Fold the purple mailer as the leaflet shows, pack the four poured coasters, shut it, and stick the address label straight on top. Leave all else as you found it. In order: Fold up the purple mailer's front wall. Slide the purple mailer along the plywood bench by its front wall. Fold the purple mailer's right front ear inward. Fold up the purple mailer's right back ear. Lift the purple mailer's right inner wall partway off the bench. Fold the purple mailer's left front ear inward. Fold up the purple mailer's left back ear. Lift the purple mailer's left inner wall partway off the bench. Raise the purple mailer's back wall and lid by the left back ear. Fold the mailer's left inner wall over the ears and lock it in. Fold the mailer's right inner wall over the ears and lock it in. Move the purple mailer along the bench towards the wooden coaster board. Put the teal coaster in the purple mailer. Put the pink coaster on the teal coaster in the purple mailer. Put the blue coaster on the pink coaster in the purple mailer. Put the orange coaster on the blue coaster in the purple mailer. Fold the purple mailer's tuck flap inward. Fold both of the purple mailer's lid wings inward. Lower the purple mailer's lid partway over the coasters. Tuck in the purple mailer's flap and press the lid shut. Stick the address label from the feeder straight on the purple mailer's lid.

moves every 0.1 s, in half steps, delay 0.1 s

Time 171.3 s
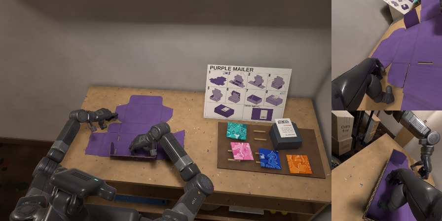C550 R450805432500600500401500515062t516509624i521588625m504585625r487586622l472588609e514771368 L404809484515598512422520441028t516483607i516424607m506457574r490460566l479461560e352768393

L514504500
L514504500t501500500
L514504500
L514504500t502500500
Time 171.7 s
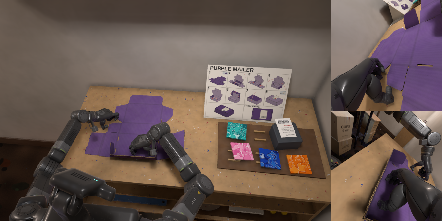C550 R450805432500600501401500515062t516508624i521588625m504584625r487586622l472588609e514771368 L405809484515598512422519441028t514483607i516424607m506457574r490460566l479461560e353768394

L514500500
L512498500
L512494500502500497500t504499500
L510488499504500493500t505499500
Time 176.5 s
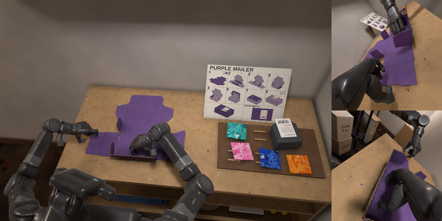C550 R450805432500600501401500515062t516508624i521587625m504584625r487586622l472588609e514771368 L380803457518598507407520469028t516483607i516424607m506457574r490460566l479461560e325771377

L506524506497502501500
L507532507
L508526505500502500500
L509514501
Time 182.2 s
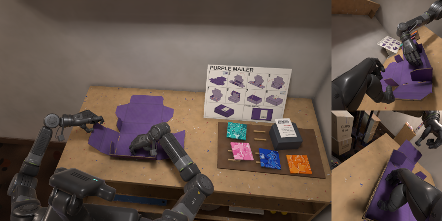C550 R450805432500600501401500515062t516508624i521587625m504584625r487586622l472588609e514771368 L396775455546588514416548474028t517483607i516424607m506457574r490460566l479461560e327772378

L470494507494500517500
L491500503497500508500
L501500503
hold
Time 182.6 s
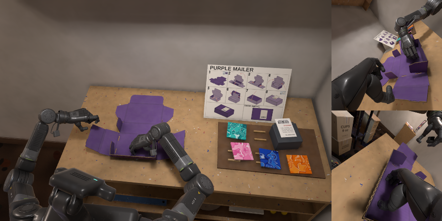C550 R450805432500600501401500515062t516508624i521587625m504584625r487586622l472588609e514771368 L391774456536593512412538473028t517483607i516424607m506457574r490460566l479461560e325766381

hold
L523508520508504510500t500495500i500505501
L544514538517510518500i501510501
L558516550523514524500i500505500
L558516550524514525500i501505500
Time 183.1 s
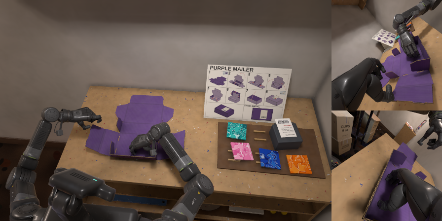C550 R450805432500600501401500515062t516508624i521587625m504584625r487586622l472588609e514771368 L394776460531594516409534477022t516479607i517429608m506457574r490460566l479461560e329765384

L557518549524514525500t500499500
L555518547525514523500t500499500
L554516549524514522500t501496500
L555516547523514524500t500499500i500501500
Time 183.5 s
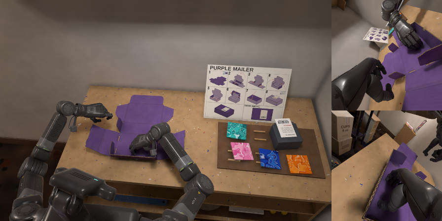C550 R450805432500600501401500515062t516508624i521587625m504584625r487586622l472588609e514771368 L405779470517594529403521492017t516477607i518433608m506457574r490460566l479461560e340762392

L555516547524514525500t500497499i500503499m500500499r500500499l500499499
L552520545524514522500t500500499i500500499m500500501r500500501l500499500
L538532534518510516500t500497499i500502499m500500499r500500499l500500499
L523546520511506509500t501499500i500498500m500500501r500500501l500500501
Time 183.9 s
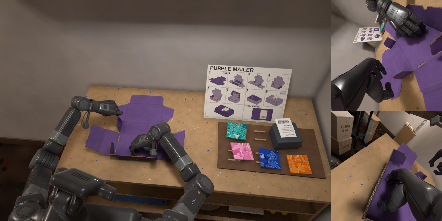C550 R450805432500600500401500515062t516508624i521587625m504584625r487586622l472588609e514771368 L415783480506590543400505504013t517474606i518435607m506457574r490460565l479461559e352758399

L509558508i500499501
L503558502t500500501
L502538501
L501516503
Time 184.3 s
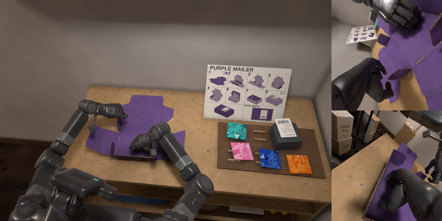C550 R450805432500600500401500515062t516508624i521588625m504584625r487586622l472588609e514771368 L418793482503588547400500507013t518473606i518434608m506457575r490460566l478461560e356760398

hold
L500500500
hold
hold
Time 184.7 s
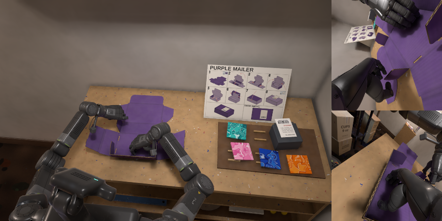C550 R450805432500600500401500515062t516508624i521588625m504584625r487586622l472588609e514771368 L418795482504588547400501507013t517473607i518434608m506457575r490460566l478461560e357761398

L502508501t500495500i500505500
L502516501
L502522501i500505500
L501520503i501505500
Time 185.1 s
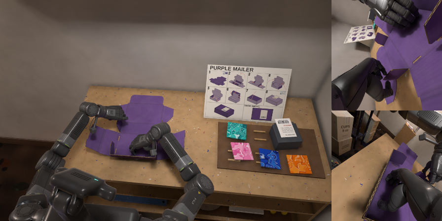C550 R450805432500600500401500515062t516508624i521588625m504584625r487586622l472588609e514771368 L418796482504588547400501507007t517469607i518437608m506457575r490460566l478461560e357762398

Lt501499500i501505500
L502504501t501498500i501505500
Lt500497500i500505500
Lt499496500i500505500
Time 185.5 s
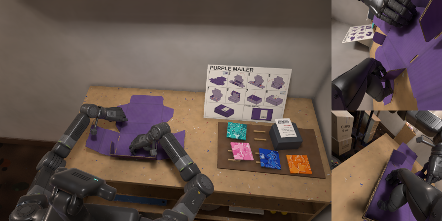C550 R450805432500600500401500515062t516508624i521588625m504584625r487586622l472588609e514771368 L418799482504588547400501507002t518467607i519443608m506457575r490460566l478461560e357763397

L499500502i501505499
Lt500501499i500501499
Lt501498498i501502498m500500498r500500499l500500499
Lt501494496i501506496m500500497r500500497l501500497
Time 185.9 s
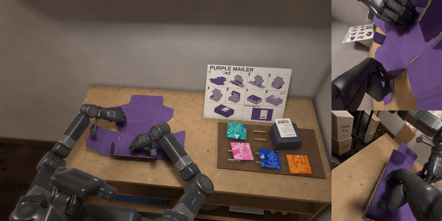C550 R450805432500600500401500515062t516508624i521587625m504584625r487586622l472588609e514771368 L418799482504588547400501507000t517465607i519448608m506457575r490460566l478461560e357763397

Lt501489494i502510494m500500497
Lm500500497r500500497l501500497
Lt501489495i502511494m500500497r500500497
Lt501489494m500500497r500500497l500500498
Lm500500497r500500497l500500498
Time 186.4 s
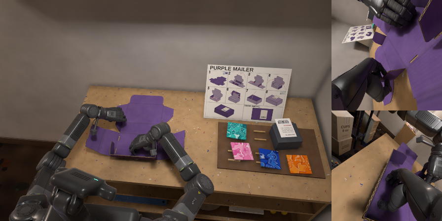C550 R450805432500600500401500515062t516508624i521588625m504584625r487586622l472588609e514771368 L418799482504588547400501507000t518464606i519449607m507456571r490460562l479461556e357763397

Lm500500497r500500497l500499498
hold
L499500502m500500497r500499498l500499498
hold
hold
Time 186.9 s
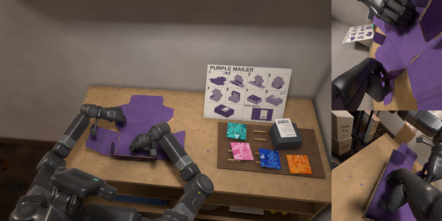C550 R450805432500600500401500515062t516508624i521588625m504584625r487586622l472588609e514771368 L418799482504588547400501507000t518464606i520449608m506455567r490460558l479459553e357763397

L499496497502500501500i502510493m500500497r500499499l500499498
L498492492
L499488487502502501500
L498486482503502499500r499499499e473502494
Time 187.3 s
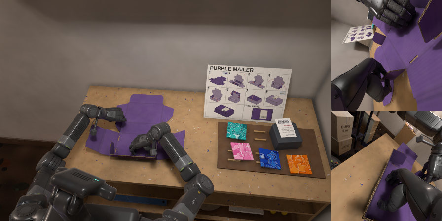C550 R450805432500600500401500515062t516508624i521588625m504584625r487586622l472588609e514771368 L418798482504588548400500507000t518464606i519449608m507455564r490459557l478458551e356763397

L498484477504504500500
L498484470504504500500
L498484466506506499500
L499488461507506500500
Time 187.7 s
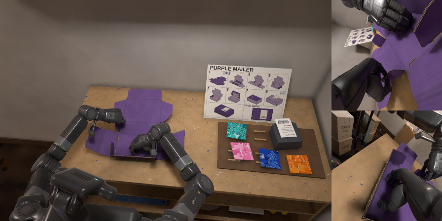C550 R450805432500600500401500514062t516508624i522587625m504584624r487586622l472588609e514771368 L418795478505586550400500509000t518463606i519449608m507455563r490458556l478458551e351764395

L499492457507506500500
L498496456506506499500
L497502453506504499500t502488494i503512492r500499499
L498508456506504499500
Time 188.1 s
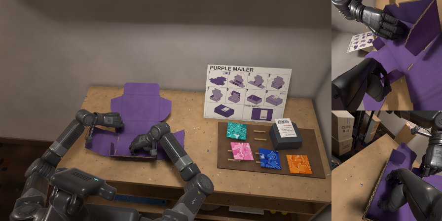C550 R450805432500600500401500514062t516508624i522588625m505584625r487586622l472588609e514771368 L417793470508583555401500513000t517463606i519449608m507455563r490458556l478458551e344767391

L497514457506502499500
L497520460504502500500
L497526465504500500500
L498528470504500500500
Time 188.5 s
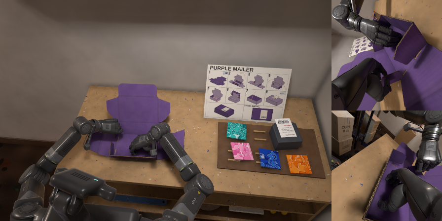C550 R450805432500600500401500514062t516508624i522588625m504584625r487586622l472588609e514771368 L416794462509580559401501515000t517463606i519449608m507455563r490457556l478458550e338771386

L497528475
L500528481
L499522490
hold
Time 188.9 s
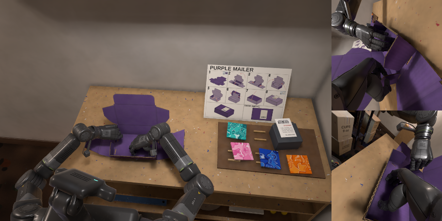C550 R450805431500600500401500514062t515508624i522588625m504584625r487586622l472588609e514771368 L416798457510578561401500515000t517463606i519449608m507455563r490457556l478458550e334774382

hold
hold
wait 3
L501512503
hold
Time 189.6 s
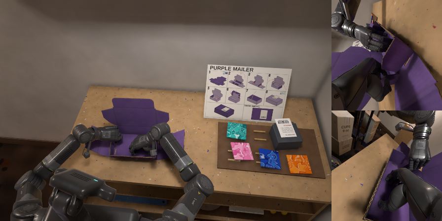C550 R450805431500600501401500515062t515508624i521588625m504584625r487586622l472588609e514771368 L416798457510579561401500515000t517463606i519449608m507455563r490457556l478458550e334774381

hold
hold
R508504498
R510476499
R512446500498500496500
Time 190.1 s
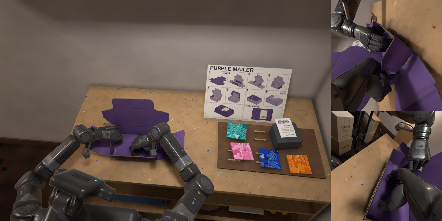C550 R450805431500600500401500515062t515509624i521588625m504585625r487586622l472588609e514771368 L416799456510579561401501515000t517463606i519449608m507455563r490457556l478458550e334774381

R512418503t500499500
R521408501 L499508497500500500500
R519436500
R512472500
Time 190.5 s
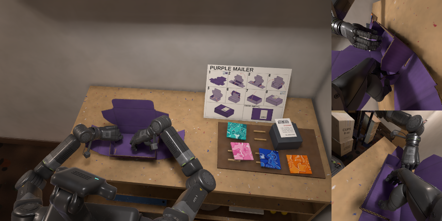C550 R453792432502600499401502515061t515509624i521585625m504585626r487586622l472588609e516766371 L416799457510579561401501515000t517463606i519449608m507455563r490457556l478458550e334774381

hold
R500498500500498500500
hold
hold
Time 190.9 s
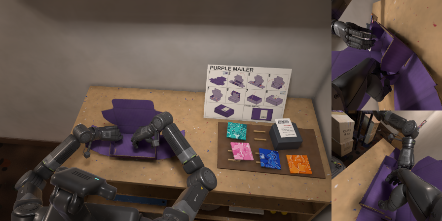C550 R454788432502600499401502514061t515509624i521585625m504585626r487586622l472588609e517764371 L416799457510578561401501515000t517463606i519449608m507455563r490457556l478458550e334774381

R506476499
R512456500501502503500
R527456503501502513500
R539478499499502523500
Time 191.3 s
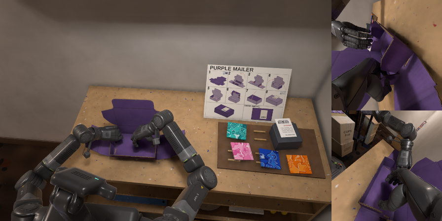C550 R455784432501600499401501514061t515509624i521585625m504585626r487586622l472588609e518762372 L416799457510578561401501515000t517463606i519449608m507455563r490457556l478458550e334774381

R550498497497502531500 L501510498
R551510495496502536500
R553516496497502538500
R552516498498502539500 L498508499
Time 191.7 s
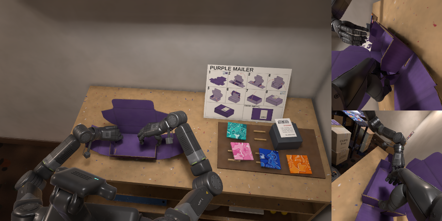C550 R463782432482598498403483516061t515509624i521585625m504585626r487586622l472588609e523766366 L416799457510578561401501515000t517463606i519449608m507455563r490457556l478458550e334774381

R552514498497502538500
R547512497496502536500
R531508496496502524500
R511502498
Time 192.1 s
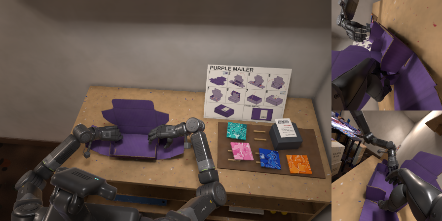C550 R473785431456590497411457518061t515509624i521585625m504585626r487586622l472588609e526772359 L416799457510578561401501515000t517463606i519449608m507455563r490457556l478458550e334774381

L498510499
hold
L498508499
hold
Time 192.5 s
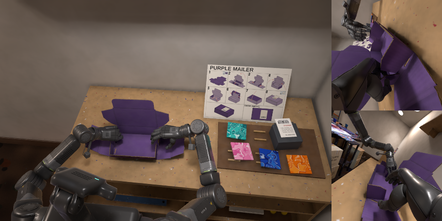C550 R474785431452588497413454518061t515509624i521585625m504585626r487586622l472588609e526772358 L416799457510578561401501515000t517463606i519449608m507455563r490457556l478458550e334774381

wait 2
R498498496 L498510499
hold
L498508499
R500500500
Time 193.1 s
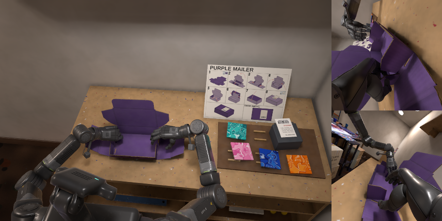C550 R474785431453588497413454518061t515509624i521585625m504585626r487586622l472588609e526772358 L416799457510578561401501515000t517463606i519449608m507455563r490457556l478458550e334774381

hold
Rt505502501i501504500m500501500
Rt529516500i502516498m500511501r500504500 Lt502489495i503512491
Rt550541488i504539487m500534498r499517500l497507498
